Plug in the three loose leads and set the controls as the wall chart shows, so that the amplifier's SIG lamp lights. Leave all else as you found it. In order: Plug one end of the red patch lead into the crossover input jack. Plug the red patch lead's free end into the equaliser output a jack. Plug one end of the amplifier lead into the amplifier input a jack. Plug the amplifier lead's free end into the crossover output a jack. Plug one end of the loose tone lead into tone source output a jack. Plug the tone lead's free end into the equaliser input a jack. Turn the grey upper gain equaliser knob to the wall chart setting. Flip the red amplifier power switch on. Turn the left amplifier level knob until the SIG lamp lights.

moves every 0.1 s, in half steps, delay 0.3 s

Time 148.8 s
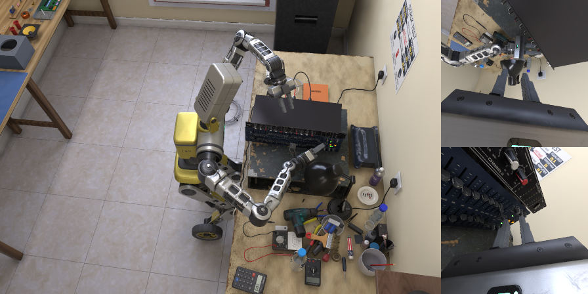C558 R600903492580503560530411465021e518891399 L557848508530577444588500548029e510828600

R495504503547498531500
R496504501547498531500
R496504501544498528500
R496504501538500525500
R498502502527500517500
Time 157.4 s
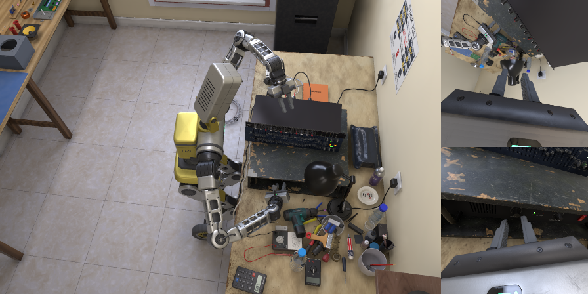C558 R551942461527545585591460492028e474907381 L557848508530577444588500548029e510828600

hold
R502502502499500494500
R503504505499500486500
R502506509497500473500e492500499
R506506513495500462500e487508502
R505510517492500456500
R507510520493500452500
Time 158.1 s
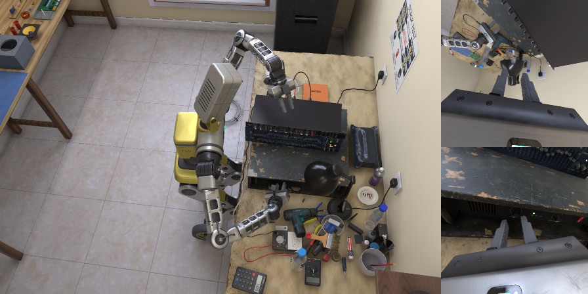C558 R552943462531543585588453492028e472907381 L557848508530577444588500548029e510828600

R509510520495500458500
R510508522495500471500
R510508522497500483500
R509506520
R506506511
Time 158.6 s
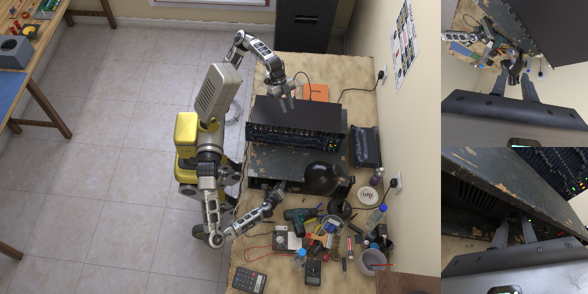C558 R554945467546533583563422496028e468915384 L557848508530577444588500548029e510828600

R505504505500500500484
R502502502
hold
hold
R500500502500500502500
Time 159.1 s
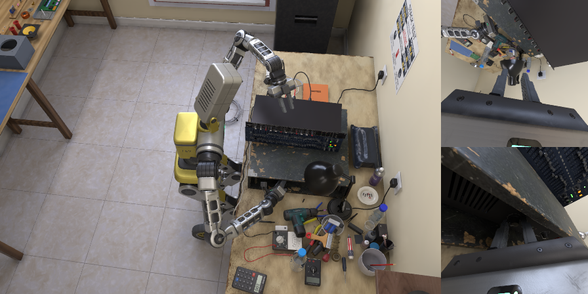C558 R556947470547532582559419497019e470918386 L557848508530577444588500548029e510828600

R500500502501500508490
R500502502505500519500
R500502502507500538500
R502502502510502555500
R501502504510504567500
R501502504511504573500
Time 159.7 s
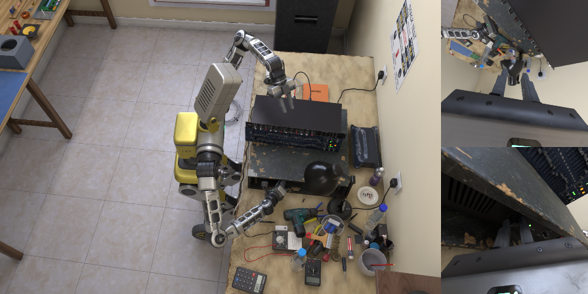C558 R556947470544534583567426495019e473915385 L557848508530577444588500548029e510828600

R499502504513506576500
R499502504512506577500
R499502504513506576500
R499502504511506575500
R499504504508506577500
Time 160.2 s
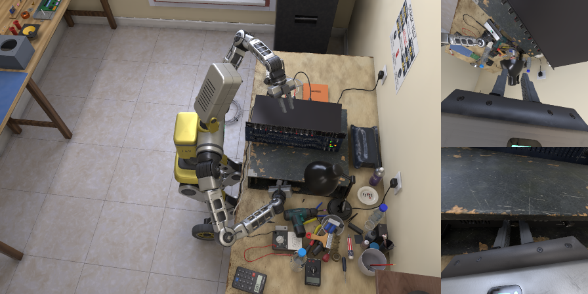C558 R556947470520547586597482488019e485912386 L557848508530577444588500548029e510828600

R499502504508506577500
R499502504507506570500
R499502504505506560500
R499502504502504543500
R499502504501502527510
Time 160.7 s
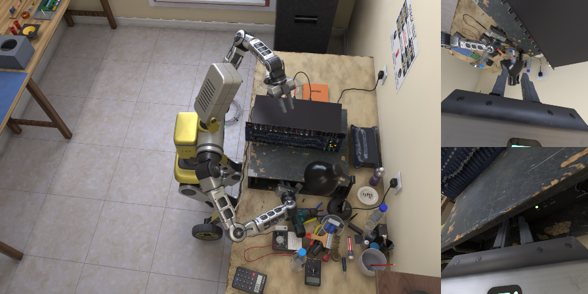C558 R556947470491542591585550485019e496914392 L557848508530577444588500548029e510828600

R499502504500502512509
R500500500
R500498498499500492500
R500500498497500481500
R500500500495498462500
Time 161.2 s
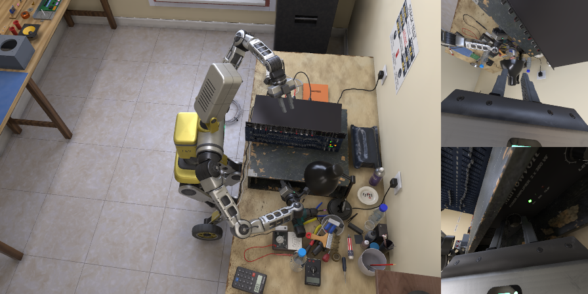C558 R556947470482536592568572485028e499915394 L557848508530577444588500548029e510828600

R500500500494496446500
R500500500494496434500
R500502500493496428500
R500500500489496425500e458488474
R500500500489496425500
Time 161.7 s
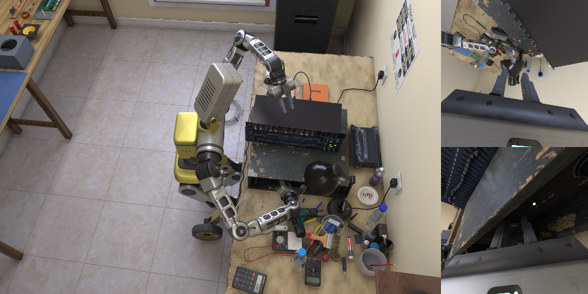C558 R556947470494543590588546484028e493914390 L557848508530577444588500548029e510828600

R500500500489494425500
R500500500489494427500
R500500500489496427500
R500500498489496427500
R500500500490496433500
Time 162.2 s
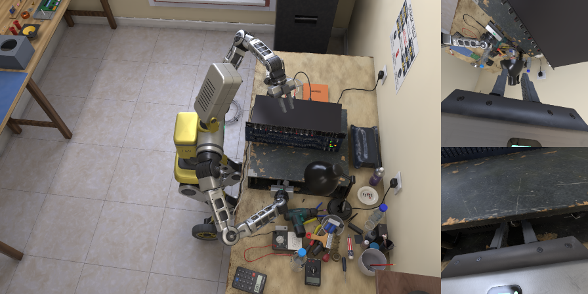C558 R556947470523546586596476488028e481912385 L557848508530577444588500548029e510828600

R500500500490496443500
R500500502491498458500
R500500502494500475484
R500500500498500489500
hold
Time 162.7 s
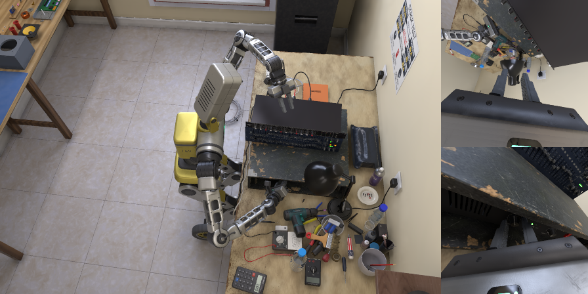C558 R556947470545534583565425496028e471917386 L557848508530577444588500548029e510828600

hold
hold
R500502500501500508490
R500502500503500519500
R500502500507500538500
R500502500510502555500
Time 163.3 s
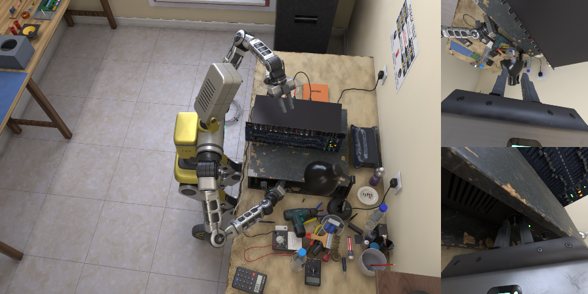C558 R556947470547532582560420497019e471917386 L557848508530577444588500548029e510828600

R500502502510504565500
R500502502511506571500
R500502502513506576500
R500502502512506577500
R499502504511506575500
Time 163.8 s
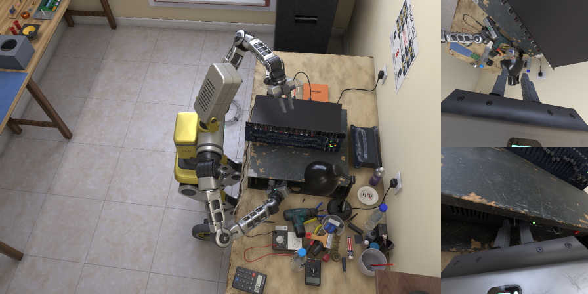C558 R556947470531543585589455490019e480913385 L557848508530577444588500548029e510828600

R499502504509506573500
R499502504509506575500
R499502504509506575500
R500502502508506569500
R500502502506506558500
